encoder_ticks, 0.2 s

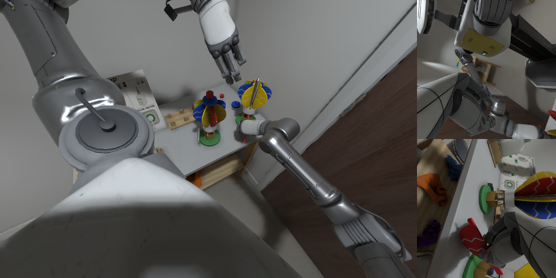R joints 50 11 -62 98 46 -50 -56, 572 229 820, 61 36 -71, -55 83 -5, 0, tips 17 44 134, 25 60 134, 6 58 133, -11 43 71. L joints 81 104 -48 131 154 -68 -90, 414 257 1160, 41 -28 -87, 61 79 3, 19, tips 16 -33 134, 25 -68 135, 6 -68 135, -11 -43 71. Torso joints 672. Base. Head 43 54. Camera 108 53 1361, 43 40 -81, 69 -73 0
2612,2174,1339,3164,2568,1482,1409,0,17,44,134,25,60,134,6,58,133,-11,43,71,2965,3236,1499,3535,3800,1276,1024,19,16,-33,134,25,-68,135,6,-68,135,-11,-43,71,672,0,0,2048,2541,2660

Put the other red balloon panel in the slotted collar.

2612,2178,1341,3179,2565,1473,1418,0,20,59,128,24,53,132,6,51,129,-11,43,71,2965,3236,1499,3536,3800,1276,1024,19,16,-33,134,25,-68,135,6,-68,135,-11,-44,70,672,0,0,2048,2541,2660
